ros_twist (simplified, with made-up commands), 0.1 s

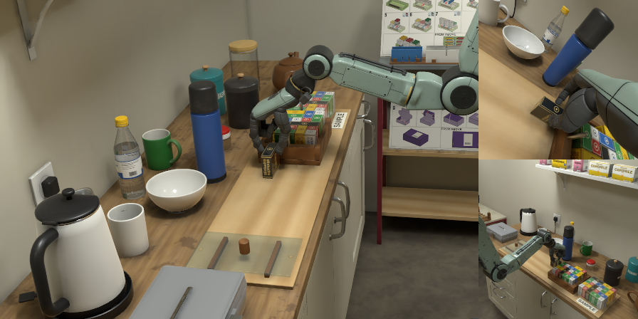R 663 -95 79, 4 -2 -100, 97 -24 4, 15, tips 19 32 149, 20 80 151, 8 53 90, -13 49 80. Camera 599 1454 776, 9 -90 -42, -99 -5 -9

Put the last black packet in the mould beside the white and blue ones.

twist: {linear: {x: 0.004, y: 0.003, z: -0.005}, angular: {x: 0.00, y: 0.00, z: 0.00}}
gripper: {position: 0.007}
thumb: {thumb_x: 0.001, thumb_y: 0.024, thumb_z: 0.001}
index: {index_x: 0.010, index_y: -0.037, index_z: 0.001}
middle: {middle_x: 0.000, middle_y: 0.000, middle_z: 0.000}
ring: {ring_x: 0.000, ring_y: 0.000, ring_z: 0.000}
